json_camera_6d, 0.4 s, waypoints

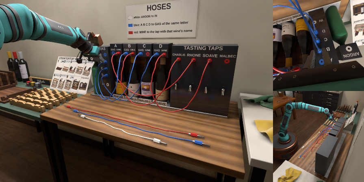R -224 -191 1066, 39 36 85, -88 -12 45, 24. Camera 427, -3 -95 -32
{"arm": {"position": [-0.224, -0.191, 1.066], "rotation": [-0.266, 0.926, -0.268, -0.884, -0.123, 0.452], "gripper": 0.024}}

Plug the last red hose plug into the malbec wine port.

{"arm": {"position": [-0.299, -0.170, 0.960], "rotation": [-0.158, 0.928, -0.337, -0.958, -0.061, 0.281], "gripper": 0.024}}
